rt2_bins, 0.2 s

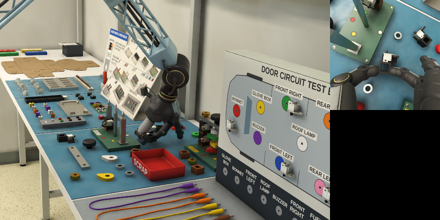R 739 -9 26, -2 41 -91, 97 22 8, 22, tips 0 -26 157, 30 100 174, 0 20 159, -30 107 171. Base. Camera -37 -1268 564, 52 80 -28, 84 -54 4

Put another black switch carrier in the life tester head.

0 113 133 156 128 133 115 242 128 128 128 128 128 128 128 128 128 128 124 130 128 128 128
